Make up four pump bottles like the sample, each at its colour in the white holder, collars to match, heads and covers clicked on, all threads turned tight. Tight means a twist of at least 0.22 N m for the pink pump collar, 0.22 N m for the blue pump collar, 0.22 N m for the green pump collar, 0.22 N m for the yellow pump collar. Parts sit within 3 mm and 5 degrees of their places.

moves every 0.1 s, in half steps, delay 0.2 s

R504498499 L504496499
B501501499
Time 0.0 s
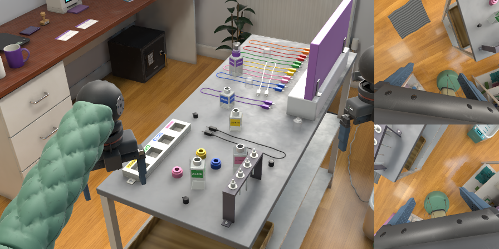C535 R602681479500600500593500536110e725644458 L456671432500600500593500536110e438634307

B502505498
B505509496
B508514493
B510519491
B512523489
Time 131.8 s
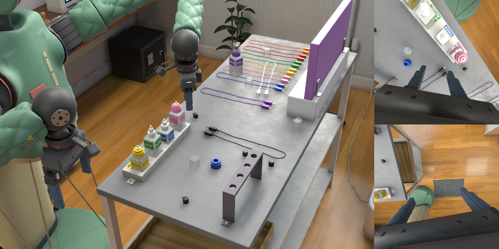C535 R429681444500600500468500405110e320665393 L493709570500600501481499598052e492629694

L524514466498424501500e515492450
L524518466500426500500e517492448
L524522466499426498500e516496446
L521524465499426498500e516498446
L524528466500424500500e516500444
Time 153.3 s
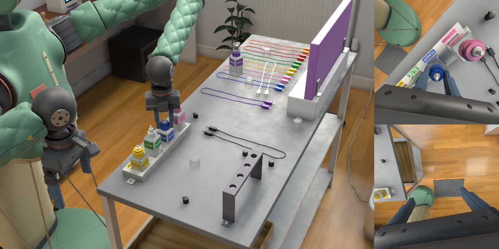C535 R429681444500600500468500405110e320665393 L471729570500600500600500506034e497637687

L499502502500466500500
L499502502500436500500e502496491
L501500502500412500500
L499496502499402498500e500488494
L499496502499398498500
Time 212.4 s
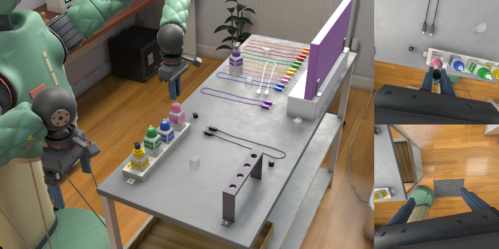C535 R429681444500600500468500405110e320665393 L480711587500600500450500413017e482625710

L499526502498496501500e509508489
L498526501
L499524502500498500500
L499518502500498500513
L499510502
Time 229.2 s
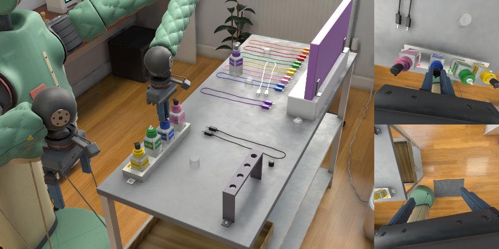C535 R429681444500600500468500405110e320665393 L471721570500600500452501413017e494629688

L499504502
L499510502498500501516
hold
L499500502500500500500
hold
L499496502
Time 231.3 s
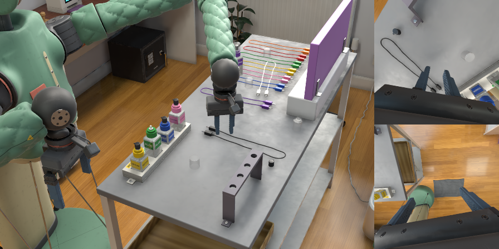C535 R429681444500600500468500405110e320665393 L523726552499600500400499498033e503644674

L597544469498558499500
L588542472499552496500
L570540476499542496500
L548530485499528498500
L527518493499516498500e506520463
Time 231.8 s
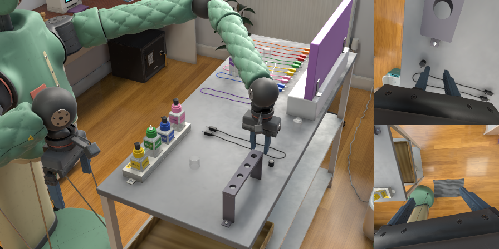C535 R429681444500600500468500405110e320665393 L550738543499600500413499550033e508655660

L512506497499508498500
hold
hold
hold
L499508502
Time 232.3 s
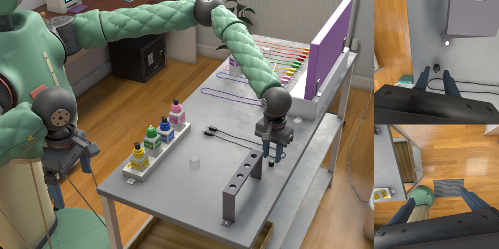C535 R429681444500600500468500405110e320665393 L558743540500600500422500563033e509659654

L499520502
L499524502
L499520502500500500475
L499512502
hold
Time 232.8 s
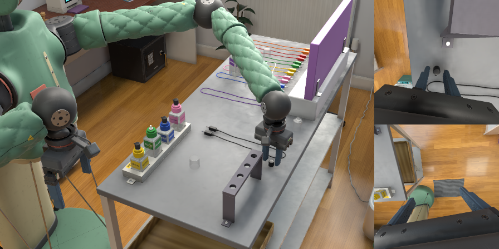C535 R429681444500600500468500405110e320665393 L558747540500600500422500563033e510661654

hold
L499496502
L499486502
L497472503
L483454505498492501500e499480496
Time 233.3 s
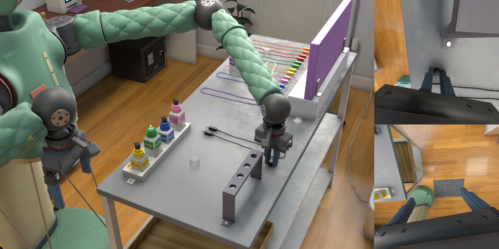C535 R429681444500600500468500405110e320665393 L558749540500600501422500563017e510663654

L464442506500482500500
L434442510500468500500
L408452513500456500500e492466523
L398454514500448500500e490464525
L396458514501446502500e491468519
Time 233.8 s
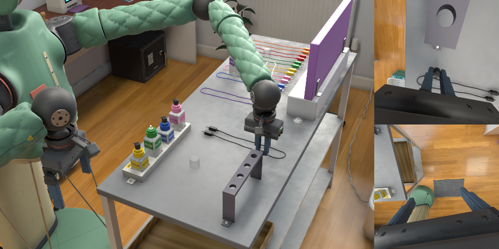C535 R429681444500600500468500405110e320665393 L547736542500600500412500547017e508655659

L396462514499446502500e491470519
L392462513499446502500e490468515
L392462515501446502500e491470511
L390464516501444502500e490470509
L392464513501446502500e490464507
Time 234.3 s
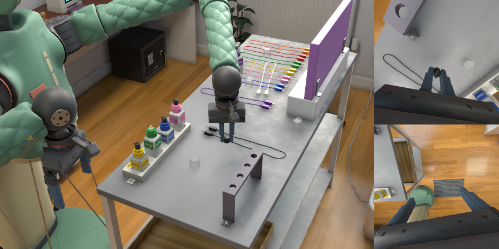C535 R429681444500600500468500405110e320665393 L519726545501600500400501498017e505643668

L390466514501446502500e490464501
L394466515500446500500e489464499
L392466515500444500500e488464495
L392466513501444502500e489462491
L392466513499446502500e488460487
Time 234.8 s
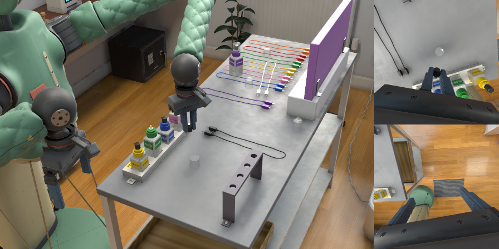C535 R429681444500600500468500405110e320665393 L490717549501600500414501449017e500632671

L404470512499452502500e487460485
L422476511501460502500
L446484509500472500500
L466488505500484500500
L485494504501494502500
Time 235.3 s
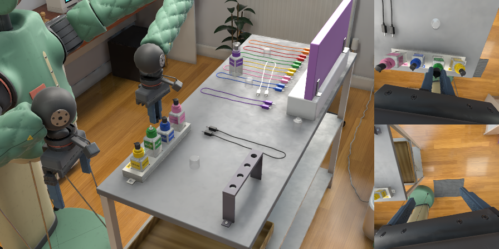C535 R429681444500600500468500405110e320665393 L465710552500600500445500416017e496620669

hold
L499498502
hold
hold
L497508503
L497520503500502500500
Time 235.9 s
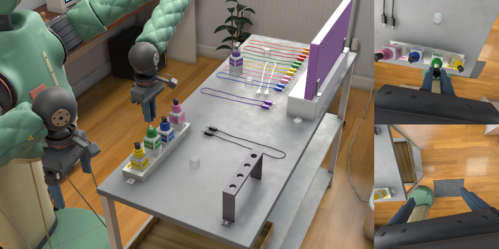C535 R429681444500600500468500405110e321665393 L462709552500600500449500414017e495618668

L499526502
L499526502
L499522502
L499518502498502499513
L497510503
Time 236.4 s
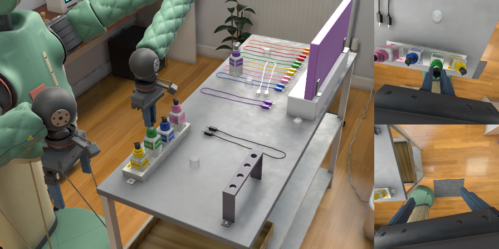C535 R429681444500600500468500405110e321665393 L462715552500600501448500414017e497621667

L497504503500500500500
L499502502
L501496502
L499486502
L497476503e495488497
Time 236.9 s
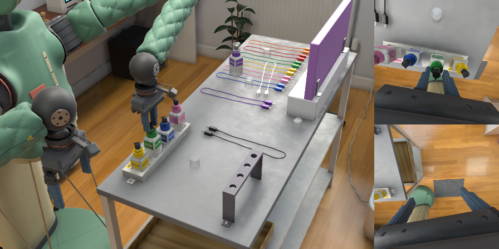C535 R429681444500600500468500405110e321665393 L461718552500600500448500415030e498623666

L497472503
L499474502
L501482502
hold
hold
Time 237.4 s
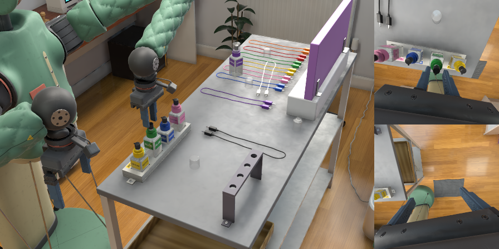C535 R429681444500600500468500405110e320665393 L461712552500600500448500415030e496620668

L499498502500500500470
hold
hold
hold
L499500502
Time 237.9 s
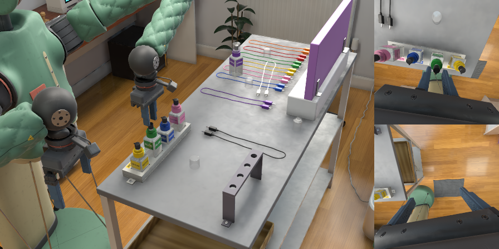C535 R429681444500600500468500405110e321665393 L462712552500600500448500415016e496619668

L499506502
L499512502
L499516502
L499522502
L499530502
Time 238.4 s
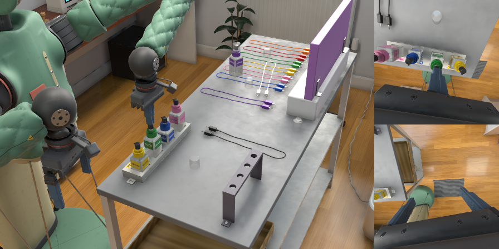C535 R429681444500600500468500405110e321665393 L462713552500600500448500415000e497620667

L499534502
L499536502
L499534502
L499524502
L499512502
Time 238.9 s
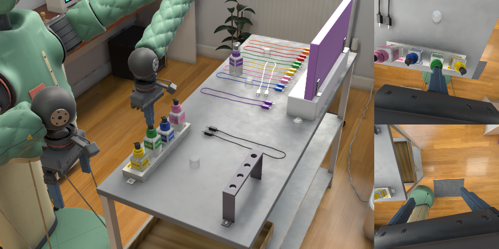C535 R429681444500600500468500405110e321665393 L461714552501600500448500415000e497621667

L499500502e501498496
L497490503498500501530
L497488503
hold
hold
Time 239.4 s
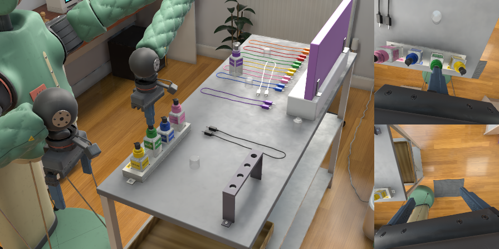C535 R429681444500600500468500405110e321665393 L462713552500600500448500415000e497620667

hold
hold
L499500502
L499508502
L499514502
L499518502
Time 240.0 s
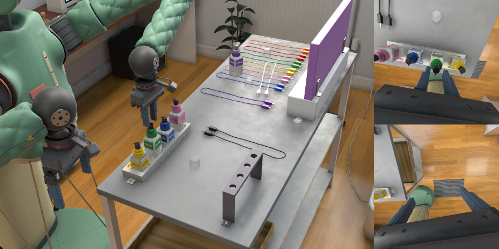C535 R429681444500600500468500405110e321665393 L461712552500600500448500415030e496620668

L499518502
hold
L499502502
L499498502500500500479
hold
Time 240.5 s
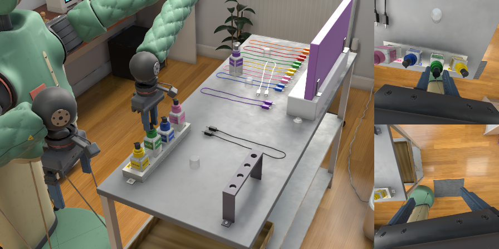C535 R429681444500600500468500405110e321665393 L462717552500600500448500415030e498622667

hold
hold
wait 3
L497492503
L499486502
L499488502
